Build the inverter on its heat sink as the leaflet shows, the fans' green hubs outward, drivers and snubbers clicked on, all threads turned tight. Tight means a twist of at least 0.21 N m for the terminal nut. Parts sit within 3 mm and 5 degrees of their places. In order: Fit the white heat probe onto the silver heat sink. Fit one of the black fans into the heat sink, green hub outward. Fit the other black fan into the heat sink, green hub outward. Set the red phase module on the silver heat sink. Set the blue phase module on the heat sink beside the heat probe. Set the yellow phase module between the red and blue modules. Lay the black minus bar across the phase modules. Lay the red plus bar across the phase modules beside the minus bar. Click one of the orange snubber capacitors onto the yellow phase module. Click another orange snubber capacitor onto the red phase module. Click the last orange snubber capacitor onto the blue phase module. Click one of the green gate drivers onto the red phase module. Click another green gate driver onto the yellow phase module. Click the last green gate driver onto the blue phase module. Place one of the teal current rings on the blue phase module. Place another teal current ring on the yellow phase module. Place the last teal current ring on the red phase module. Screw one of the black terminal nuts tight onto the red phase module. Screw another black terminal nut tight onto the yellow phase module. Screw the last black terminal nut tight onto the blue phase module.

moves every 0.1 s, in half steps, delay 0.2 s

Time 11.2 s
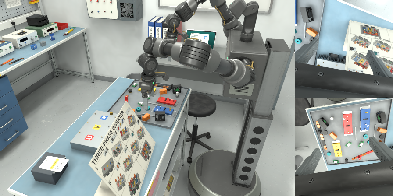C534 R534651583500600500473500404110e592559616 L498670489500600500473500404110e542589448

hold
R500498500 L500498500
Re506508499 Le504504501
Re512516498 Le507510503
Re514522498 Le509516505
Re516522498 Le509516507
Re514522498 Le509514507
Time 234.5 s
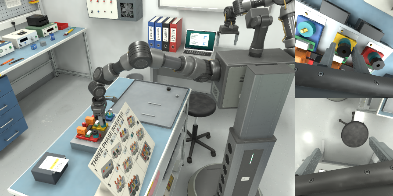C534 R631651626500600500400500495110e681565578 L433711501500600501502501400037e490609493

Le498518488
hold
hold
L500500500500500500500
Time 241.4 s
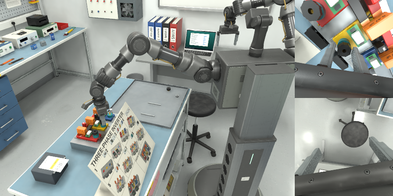C534 R631651626500600500400500495110e681565578 L433711501500600499451501587037e487602516

L500498500500378500500
L502500500500376500500
L502500500500376500500
L500500500500378498500
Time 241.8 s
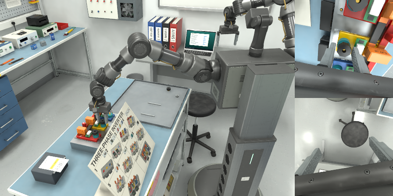C534 R631651626500600500400500495110e681565578 L432711501501600500402501518037e488602509

L500500500500376498500e502514469
L500500502500380500500
L500500500498392500500
L500498500500410500463
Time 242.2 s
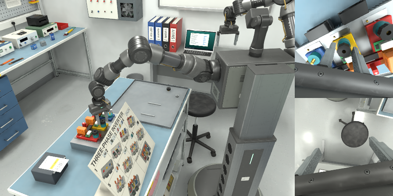C534 R631651626500600500400500495110e681565578 L433711501501600501423501436037e489604501

L500500500500446500500
hold
hold
hold
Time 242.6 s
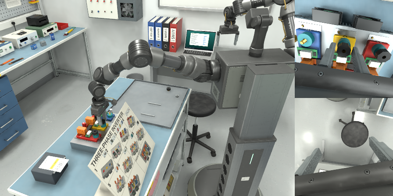C534 R631651626500600500400500495110e681565578 L432711501501600501466501406037e489607495

L502498500500500500500
hold
hold
hold
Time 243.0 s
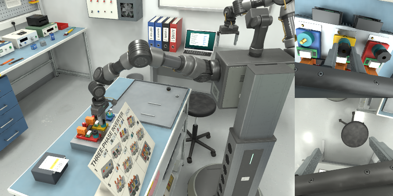C534 R631651626500600500400500495110e681565578 L432711501501600501466501406026e489607496

hold
L502498500500534500500
L502498500500570500500
L502498500500600500500
L502498500500614500500e496484539
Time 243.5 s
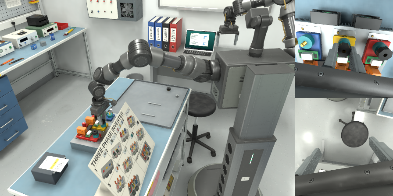C534 R631651626500600500400500495110e681565578 L432711501501600501452501412026e489607496

L502498500500620500500
L502498500500622500500
L502498500500622500500
L502498500500624500500
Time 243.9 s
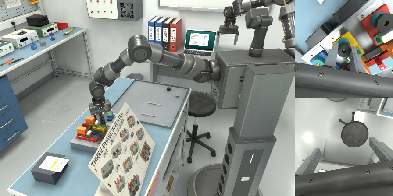C534 R631651626500600500400500495110e681565578 L432711501501600500404501473026e489604503

L502498500500622500500
L502498500500622500500
L502498500500622500500e492500544
L502498500500622500500
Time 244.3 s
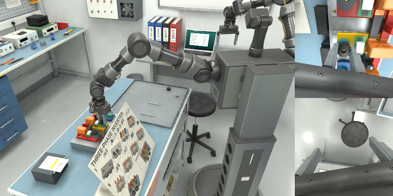C534 R631651626500600500400500495110e681565578 L432711501500600499417501556026e488602510

L502498500500622500500
L502498500500622500500
L502498500500622500500
L502498500500622500500
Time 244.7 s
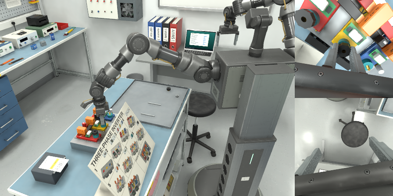C534 R631651626500600500400500495110e681565578 L432711501500600499489501599026e486603518

L502498500500622500500
L502498500500622500500
L502498500500624500500
L502498500500622500500
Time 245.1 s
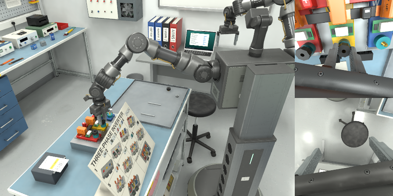C534 R631651626500600500400500495110e681565578 L432711501499600500569501573026e485605524

L502498500500622500500e488528526
L502498500500622500500
L502498500500624500500
L502498500500622500500
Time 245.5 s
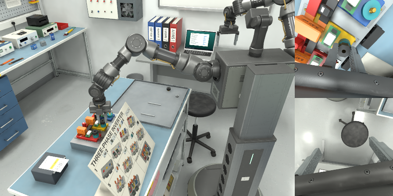C534 R631651626500600500400500495110e681565578 L432711501499600501599501483026e482611531

L502496500500622500500
L502496500500620500500
L502496500500608500500
L502496500500590500500
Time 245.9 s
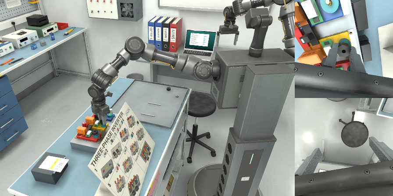C534 R631651626500600500400500495110e681565578 L432711501500600501560501420026e481615534

L502496500500554500500
hold
hold
L502496500500504500500
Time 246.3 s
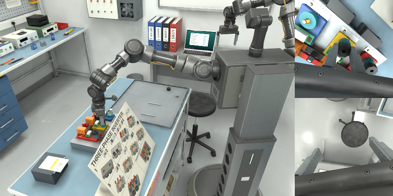C534 R631651626500600500400500495110e681565578 L432711501500600501514501401026e479619535

hold
L502496500500504500512
hold
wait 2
L500500500
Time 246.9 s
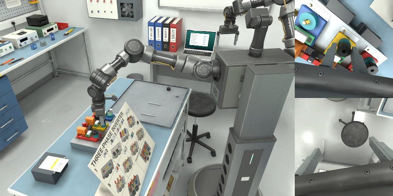C534 R631651626500600500400500495110e681565578 L432711501500600501513501401038e479619535

hold
hold
hold
hold
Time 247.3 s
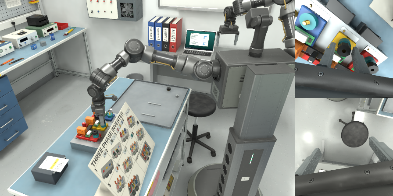C534 R631651626500600500400500495110e681565578 L432711501501600501512501401038e479620535

L502476500
L502454502
L504442514500496500500
L512448527500490500500
L522470553500478500500
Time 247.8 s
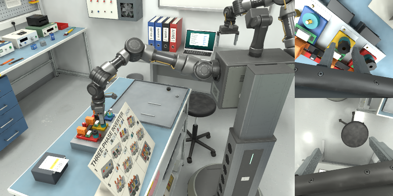C534 R631651626500600500400500495110e681565578 L432706501500600501512501401038e480617536

L532494578500466500503e526474577
L544510603500452500500e534476594
L551516614500442500500e543472599
L558518619500434500500e550470594
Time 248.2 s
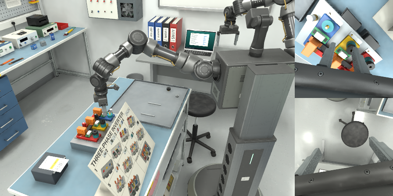C534 R631651626500600500400500495110e681565578 L436700511500600501526501403038e484610545

L564518616500430498500e553472587
L567518613500426498500e558472578
L567518611502420500500
L568520605500418500500e559458546
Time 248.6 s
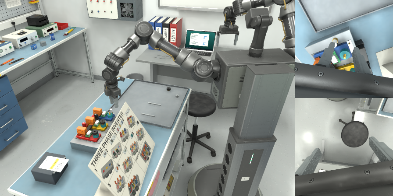C534 R631651626500600500400500495110e681565578 L448704534500600501565501424041e494605565

L572520601500418500500e553444518
L573516596500420500500e543438492
L575514594500418500500e530438467
L576516588500418500500e517454463
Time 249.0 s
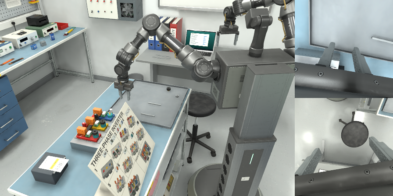C534 R631651626500600500400500495110e681565578 L462708556499600500596501471041e506596575

L577516586500418500500e508470473
L581518585500418500500e496486476
L586518586500418500500e484500476
L591520583500420500500e473516480
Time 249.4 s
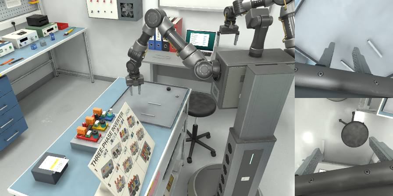C534 R631650626500600500400500495110e681565578 L479712577499600500593501536041e510586568

L595518583500420500500e467530493
L599518580500422500500e467544509
L603520580500424500500e472554526
L609520577500428500500e480562541
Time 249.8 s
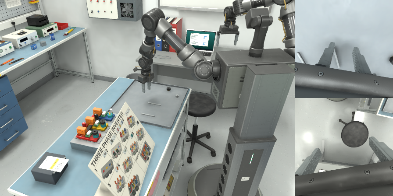C534 R631651626500600500400500495110e681565578 L496716592499600500564501576041e506589565

L608518573500434500500e494562557
L605518567500442500500e510554565
L598516558500450500500e526542569
L579512545502464500500e531526558
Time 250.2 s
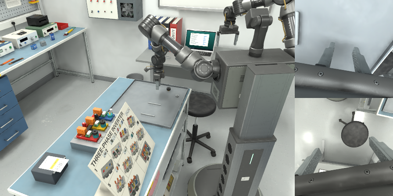C534 R631651626500600500400500495110e681565578 L520720610499600499514501599041e503603577

L555508530502476498500e522516537
L529504516e509512517
L511502504500496498500e501510506
hold
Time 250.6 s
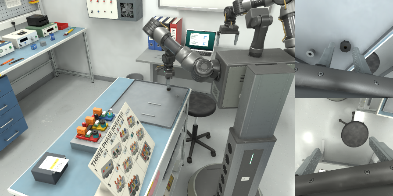C534 R631651626500600500400500495110e681565578 L533722617499600499492501600041e507607585

hold
hold
L498516500
L498534500
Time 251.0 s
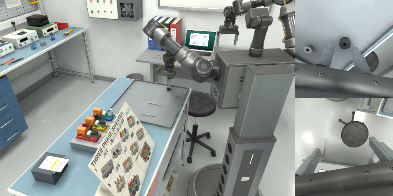C534 R631651626500600500400500495110e681565578 L534723618500600499490501599041e507608586

L496540501
L498534502500500500460
L500522500
L502510500
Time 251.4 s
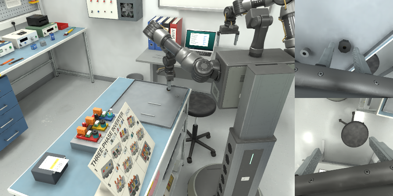C534 R631651626500600500400500495110e681565578 L534728618500600499490501599041e507611588

hold
hold
hold
hold
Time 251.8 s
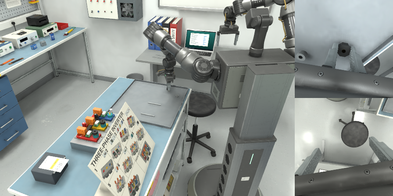C534 R631651626500600500400500495110e681565578 L534731618500600499490501599026e507613590

hold
L495480497
L484458490500496500500
L460448474500484500500
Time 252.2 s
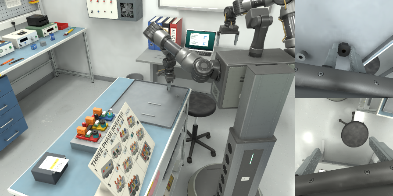C534 R631651626500600500400500495110e681565578 L534731618500600499490501599026e507613590

L434452453500472500500
L414458438500458500500
L400462428500448500500
L395466423500442500500
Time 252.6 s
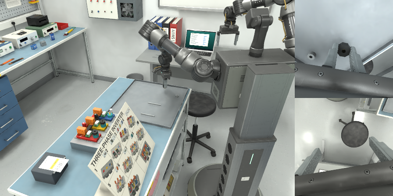C534 R631651626500600500400500495110e681565578 L524721612500600499476501597026e501608579

L397468418498436502500
L403470417498434502500
L405472417498430502500e472506381
L406476415498426500500e490488390
